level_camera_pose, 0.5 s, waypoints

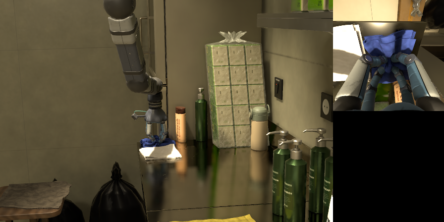R -60 546 2058, 0 100 0, 63 0 78, 13, tips 0 -12 145, 16 1 146, 0 17 144, -18 1 144. Base. Camera 1369, 0 20 98, 100 3 0
R485636765500600500563500578013t500500500i500500500m500500500r500500500 B500500500

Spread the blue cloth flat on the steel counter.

R485629763501600507564494577000t500532474i454499458m500458464r543499463
